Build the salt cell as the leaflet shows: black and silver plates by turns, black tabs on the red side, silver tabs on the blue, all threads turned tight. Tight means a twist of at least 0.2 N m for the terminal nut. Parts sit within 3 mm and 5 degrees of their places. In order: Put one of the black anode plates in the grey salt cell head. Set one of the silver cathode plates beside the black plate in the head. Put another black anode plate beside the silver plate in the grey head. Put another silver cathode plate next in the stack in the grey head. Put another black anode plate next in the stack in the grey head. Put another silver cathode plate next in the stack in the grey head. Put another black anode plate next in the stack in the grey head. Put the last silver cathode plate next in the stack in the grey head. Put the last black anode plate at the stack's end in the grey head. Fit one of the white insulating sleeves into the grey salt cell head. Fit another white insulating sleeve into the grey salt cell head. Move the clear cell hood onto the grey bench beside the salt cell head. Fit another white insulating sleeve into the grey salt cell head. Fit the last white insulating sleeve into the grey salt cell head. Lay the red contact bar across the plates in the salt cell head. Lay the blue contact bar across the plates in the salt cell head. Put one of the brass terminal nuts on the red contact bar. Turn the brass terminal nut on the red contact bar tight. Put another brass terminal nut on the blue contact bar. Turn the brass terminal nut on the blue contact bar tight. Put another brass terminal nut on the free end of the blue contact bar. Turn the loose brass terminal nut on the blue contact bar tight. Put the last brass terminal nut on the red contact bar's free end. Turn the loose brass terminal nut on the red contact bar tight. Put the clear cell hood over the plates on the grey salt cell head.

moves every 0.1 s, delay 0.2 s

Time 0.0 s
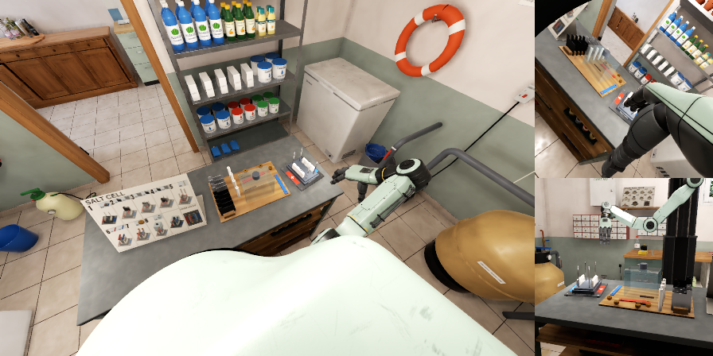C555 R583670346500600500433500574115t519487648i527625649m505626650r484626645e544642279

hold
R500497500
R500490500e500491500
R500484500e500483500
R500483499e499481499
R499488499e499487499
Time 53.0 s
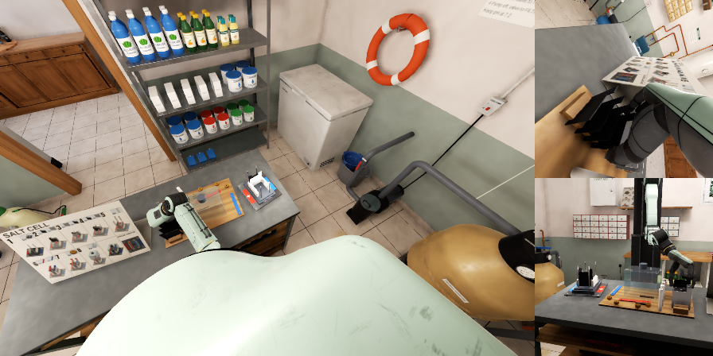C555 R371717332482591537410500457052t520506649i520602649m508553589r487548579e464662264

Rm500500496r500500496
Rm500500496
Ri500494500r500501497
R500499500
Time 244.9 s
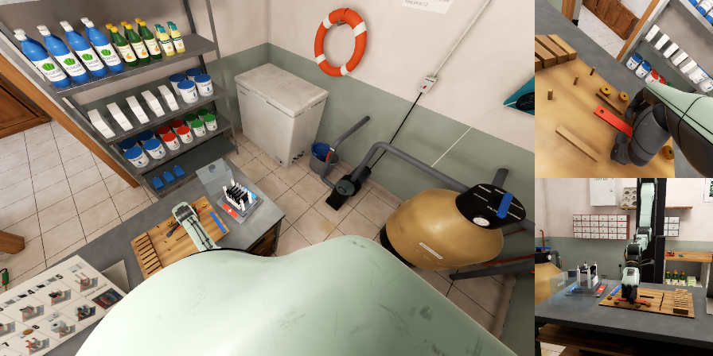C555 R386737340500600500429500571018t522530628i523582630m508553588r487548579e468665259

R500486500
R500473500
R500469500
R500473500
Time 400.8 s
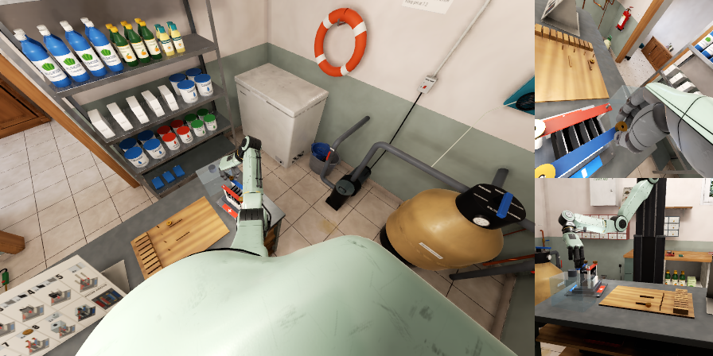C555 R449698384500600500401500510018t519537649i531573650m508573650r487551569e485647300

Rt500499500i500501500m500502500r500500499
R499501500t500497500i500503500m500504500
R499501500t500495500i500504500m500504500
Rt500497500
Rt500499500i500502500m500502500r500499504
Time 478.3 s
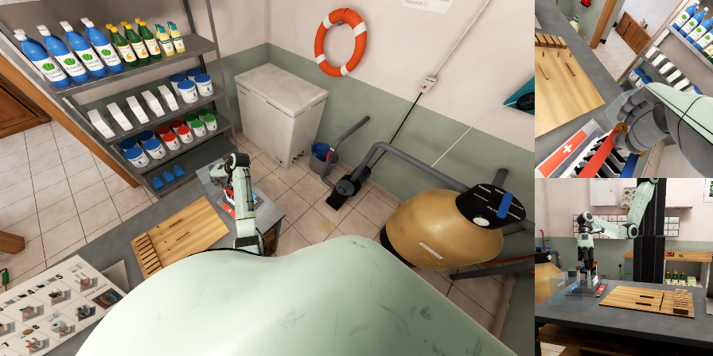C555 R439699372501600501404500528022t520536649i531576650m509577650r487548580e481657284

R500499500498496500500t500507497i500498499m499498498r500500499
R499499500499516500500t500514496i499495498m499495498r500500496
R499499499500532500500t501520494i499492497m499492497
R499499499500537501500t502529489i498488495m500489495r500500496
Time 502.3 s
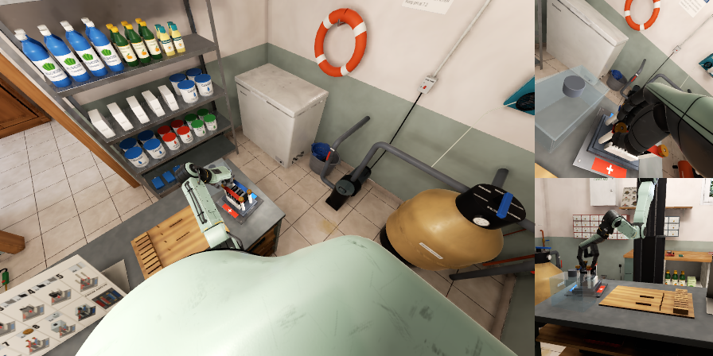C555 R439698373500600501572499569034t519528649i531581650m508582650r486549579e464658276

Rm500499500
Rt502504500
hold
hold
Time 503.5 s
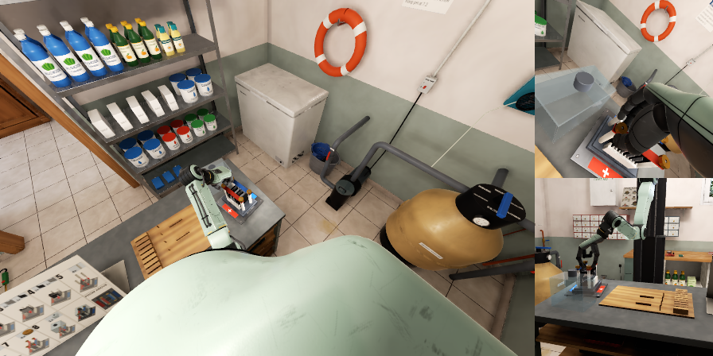C555 R439698372501600500548500588027t520534648i531581650m508579650r486548580e469661271

R501500500500466501500t501511497i499494499m500495498r500500498
R500500501500468501500t502526491i498486496m499488495r500500496
R500500501501480500500t503531488i498484495m499485494
R501499501501495501500t502528489r500500497
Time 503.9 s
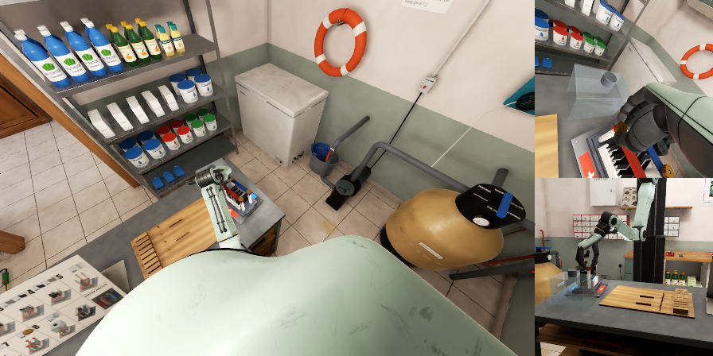C555 R439699372501600499498501600016t521540647i530574649m508575648r486549577e476664266

R500499501500503501500t501528489r500500497
R500499501500505500500r500500497
R500499501500514500500r500501497
R500499501500526500500r500501497
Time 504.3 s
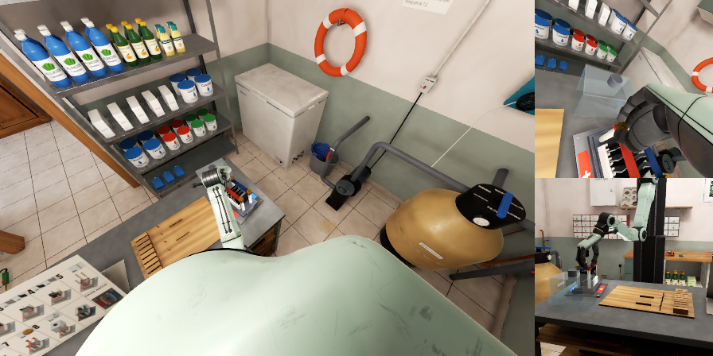C555 R439699372500600500496500600014t522541647i530573648m507574648r486549573e476664266

R500500501500533500500
R500499502500536500500r500501497
R501499502500536499500
R502499501500524499500
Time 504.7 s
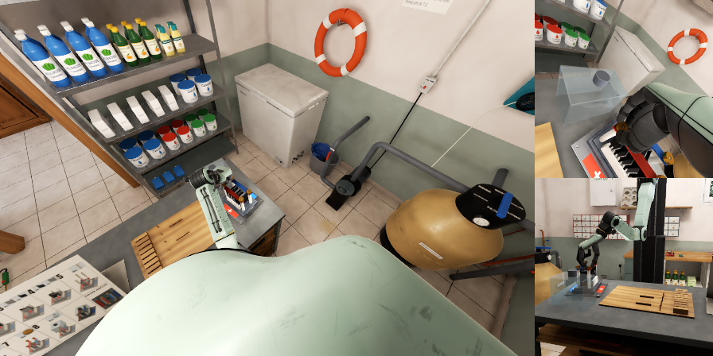C555 R439699372499600500534500594013t516541647i530572648m507574649r486550570e473663268

R503499500500510499500t511527489i498492497m500485493r500502499
hold
Rt514527489r500501499
R503499500500502500500
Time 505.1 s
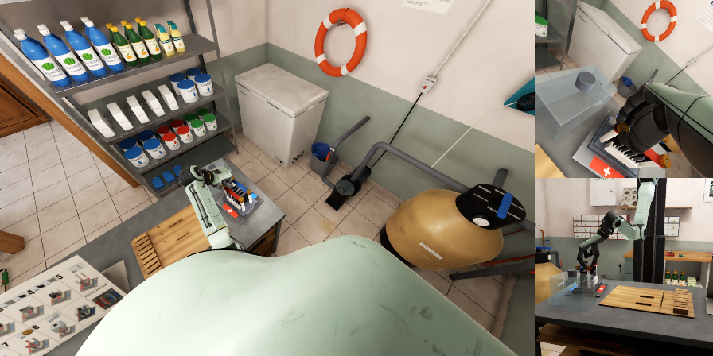C555 R439699372500600500559500581012t512542646i531570648m508575649r486551568e468660272

R503499500500510500500t515527489
R503499500500518500500
R503499500500515500500t516528489m498484493
hold
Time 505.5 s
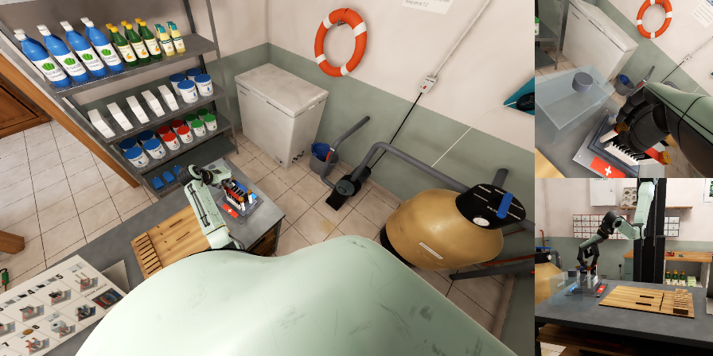C555 R439699372500600501568500573012t512542646i531570648m509576649r486552567e465659275

Rt519528489m498483493
hold
Rt514523492i498493497m500486494
Rt505509498i499495499m500497499
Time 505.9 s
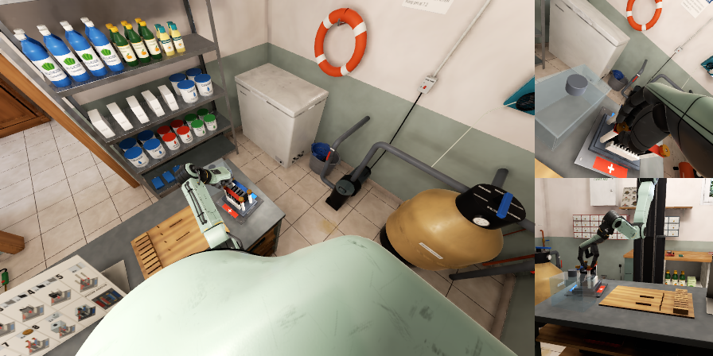C555 R439699372500600501571500570013t512542647i531571648m507576649r486552567e465658276

Rt495500499i500496499m501507502
Rt495500499i500497499m500508502
Rt497500499i500498499
Rt499500499i500500499m500503500
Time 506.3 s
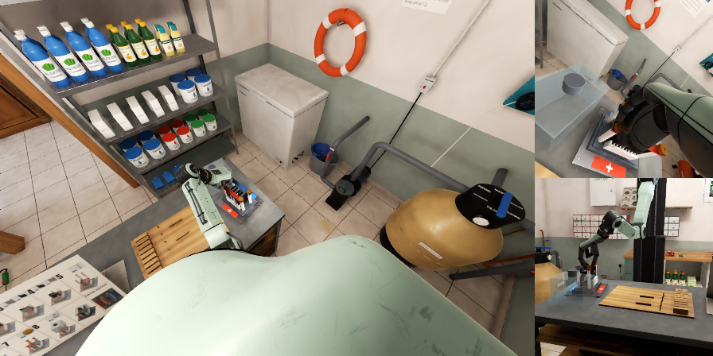C555 R439698372500600500572500569016t512539647i532573649m507575648r486552567e464658276

Rt500499500i500502500m500503501
Rt503494501i499506501m500505501r500499503
Rt506492502i499508502r500499506
Rt507494501m501502500r500499506
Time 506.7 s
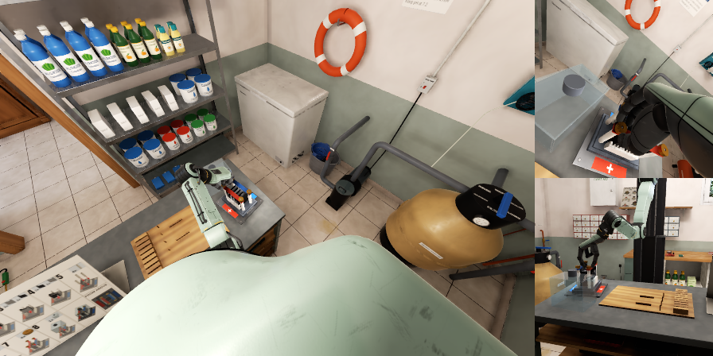C555 R439698372500600500572500569021t511537647i532575648m507579649r486552568e464658276

Rt505497501i500503501r500499507
Rr500499506
Rr500498505
Rt501500500r500499503
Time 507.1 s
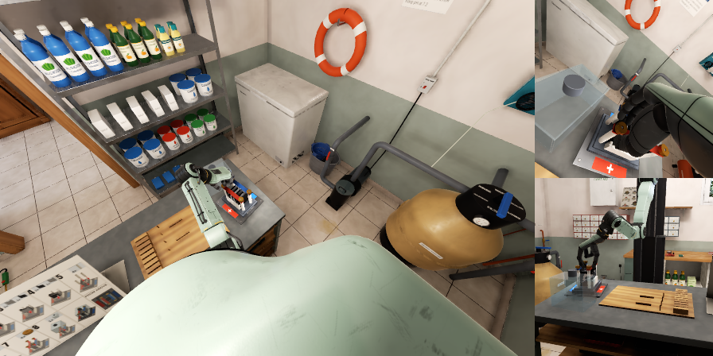C555 R439698372500600500572500569031t518531648i531581650m508581649r486550575e464658276

Rr500499502
R500498500t501499500i500502500m500502500
R500487500t500495500i500505500m500505500
R499474502500501500500t500492500i500508500m500508500
R491474512499503500500t500491500i500508500m500508500
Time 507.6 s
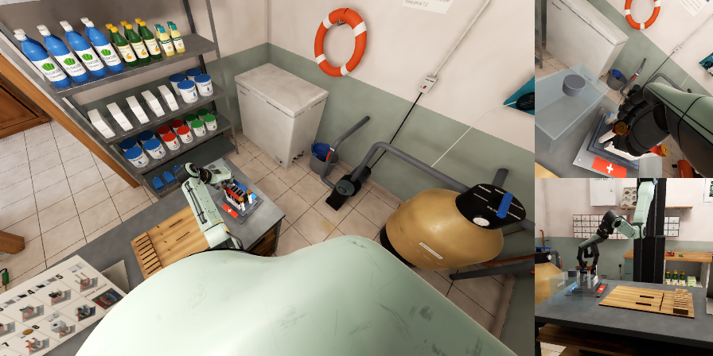C555 R439697372500600500572500569033t519530648i531582650m508582649r487548580e464658276

R483482525499505500500i500506500
R478493532500505499500
R477500534500505500500m500501500
R478501532500504500500
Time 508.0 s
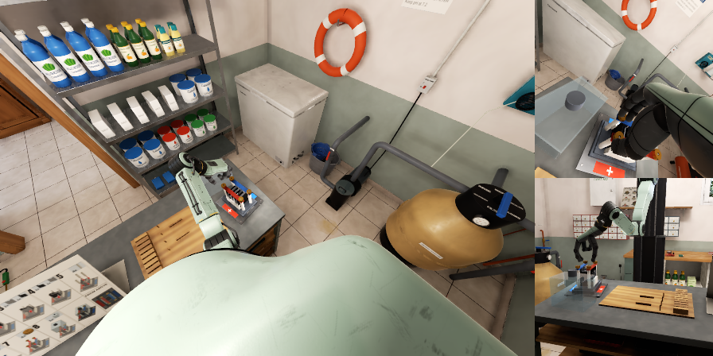C555 R434688380500600500576500565051t519521648i531591650m508591650r487548580e456650288

R481500528501504500500
R482500525501504501500
R484501523501503501500
R486501521501502500500
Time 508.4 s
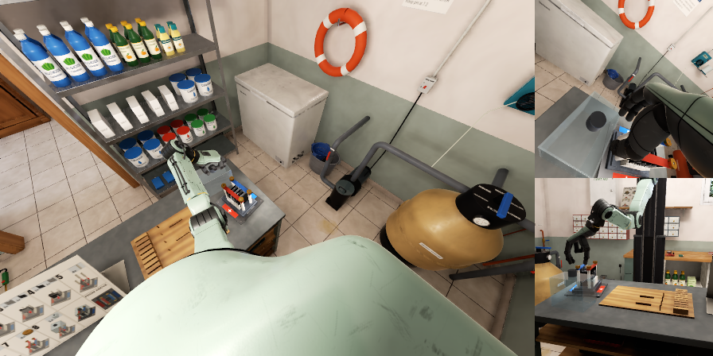C555 R425689393501600500580500560052t519521648i531592650m508591650r487548580e447635301

R490501514
R496500505500501501500
hold
hold
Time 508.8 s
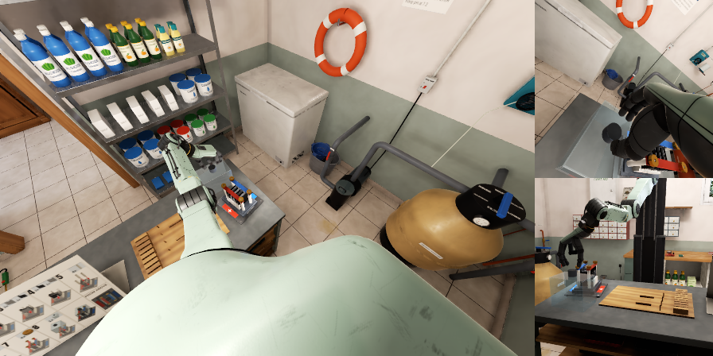C555 R420689400501600500582500557052t519521648i531592650m508591650r487548580e443625307

R500501500
R500510500
R500519500
R500521500
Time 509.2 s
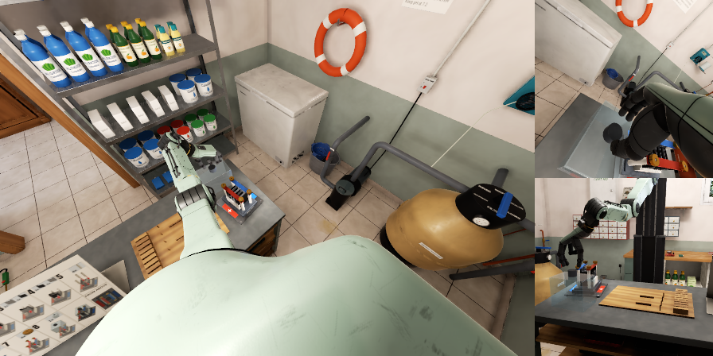C555 R420690401500600500582500557052t519521648i531592650m508591650r487548580e443625308

R500516500
R500509500
hold
hold
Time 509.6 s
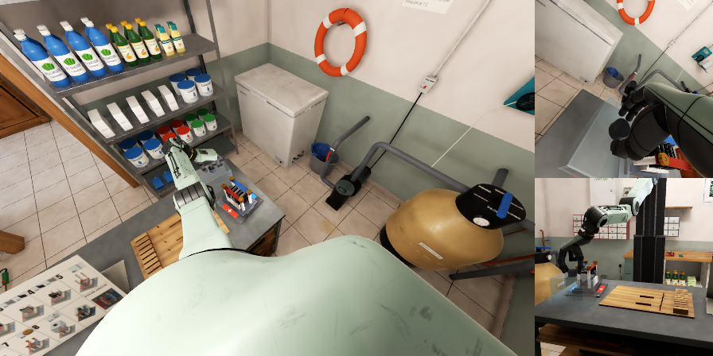C555 R420697400500600499582500557052t519521648i531592650m508591650r487548580e442623308

Rt500502500i500498500m500499500
Rt500505500i500494500m500495500
hold
Rt500504500i500494500m500496500
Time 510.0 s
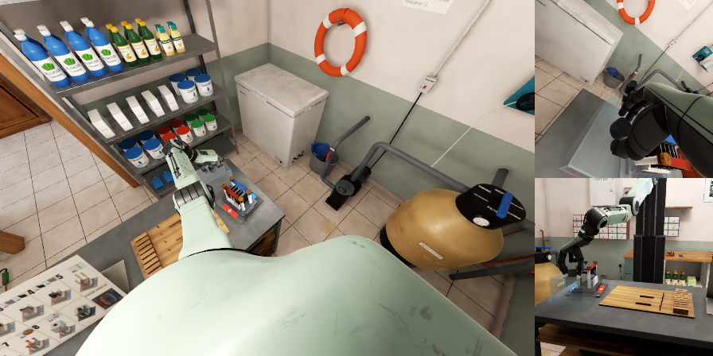C555 R420698400500600500582500557048t519522648i531590650m508590650r487548580e442623309

Rt500504500i500494500m500496500
Ri500494500m500496500
Rt500503500i500494500m500496500
Rt500499500i500499500m500496500
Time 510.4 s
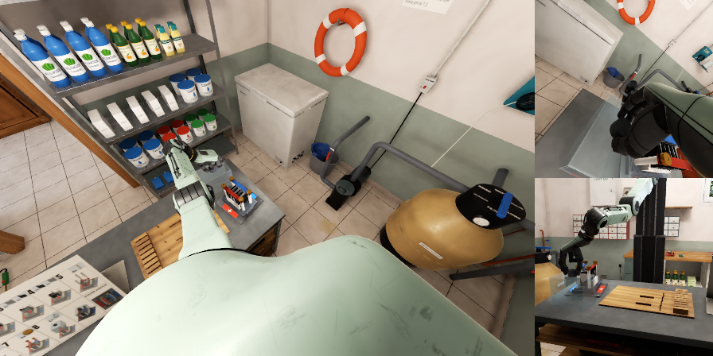C555 R420698400500600500582500557037t519527649i531582650m508584650r487548580e442623309

Rm500496500
Rm500495500
Rt500505499i499495499m500499499
Rt501513498i499492498m500496498r500500497
Rt502519496i499489497m499494497r500500496
Rt501514497i499492498m499494498
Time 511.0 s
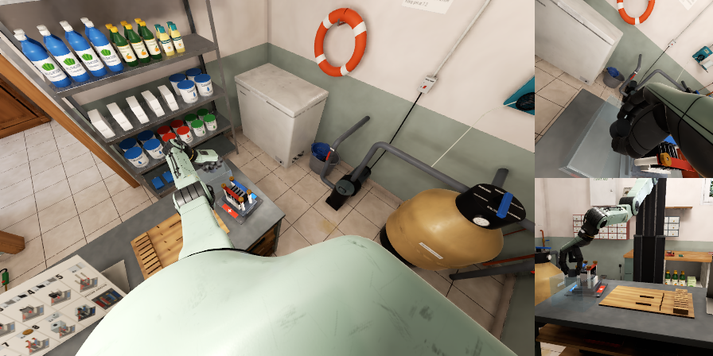C555 R420698400500600500582500557035t519527648i531580650m508581650r487548580e442623309

Rt501514497i499491498r500500496
hold
Rr500500497
Rr500501497
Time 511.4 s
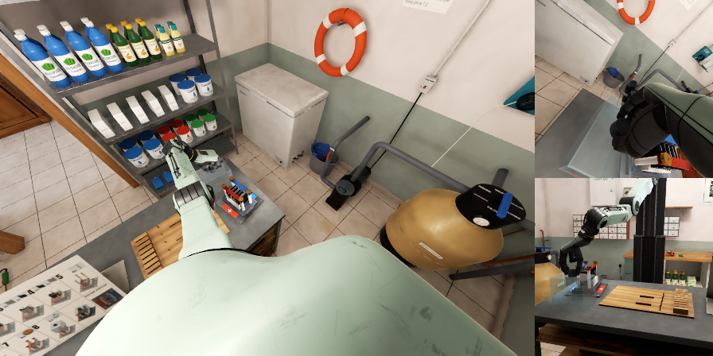C555 R420698400500600500582500557032t519529648i531580650m508580649r487548574e442623309

hold
R500498499r500501497
R500491499500499500500
R500482500501497500500r500501497
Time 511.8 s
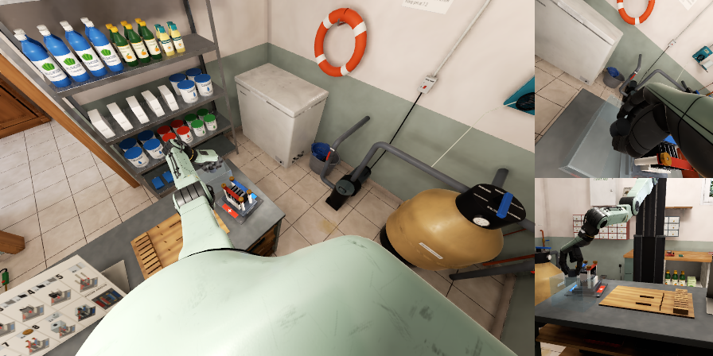C555 R420698400500600500582500557032t519528648i531580650m508580649r487549571e442623309

R500475501501493500500t501516496i498490497m500494498
R500472500500488500500t502518496i498489497m500493498r500501498
R501471499500484500500t502520496i498488497m500492498r500502499
R501470499500483500500
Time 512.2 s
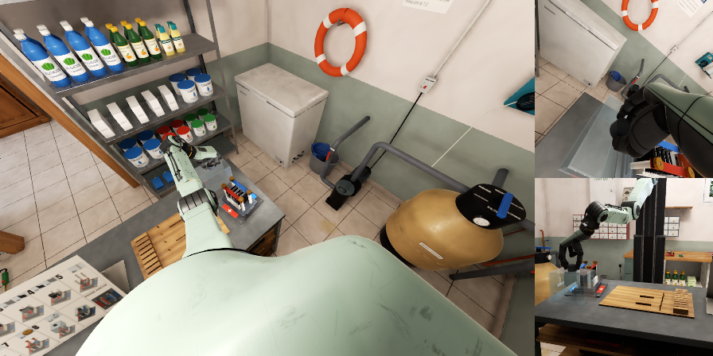C555 R420688400500600500576500565032t519529648i531579650m508580649r486550568e446630304

R500469500500482500500m500492497r500501500
R500468500500482500500t502519495
R500469499500482500500
R500469499500482500500
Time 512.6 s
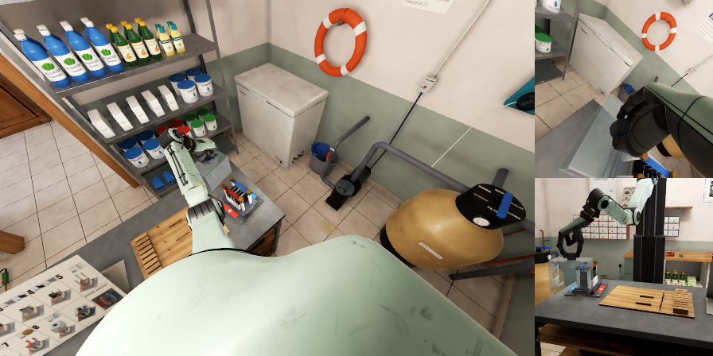C555 R420677400500600500558500582032t519529649i531579650m508580650r486552567e449636301

R502469499499482500500
R503468498499482500500
R505469495500482500500
R509472492500482500500
